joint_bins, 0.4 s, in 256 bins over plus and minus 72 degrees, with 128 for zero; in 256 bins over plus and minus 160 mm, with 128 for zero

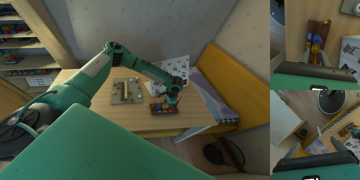R joints 7 113 20 120 -56 100 -144, 375 -419 463, 0 0 -100, 0 100 0, 110. L joints 88 15 -108 97 85 -72 26, 522 -15 83, 0 0 -100, 85 53 0, 37. Torso joints 672. Base. Head 27 51. Camera 123 32 658, 56 29 -78, 45 -89 0

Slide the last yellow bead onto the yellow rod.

128 128 128 129 127 128 128 255 139 132 135 134 138 119 128 86 131 128 128 128 128 128
